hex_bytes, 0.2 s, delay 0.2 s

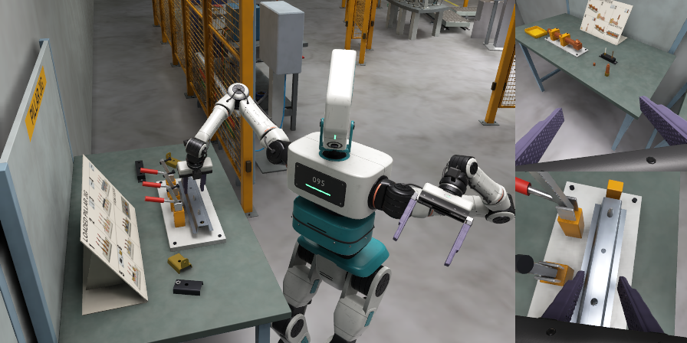R -251 1024 1678, -13 92 38, 95 -1 32, 56. L 433 781 992, -51 60 -62, -84 -19 51, 128. Base. Camera 1130, 0 49 87, 100 -1 0

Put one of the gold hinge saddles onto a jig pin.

8F589C7F387084D71C8F2800800800800800800000800800800
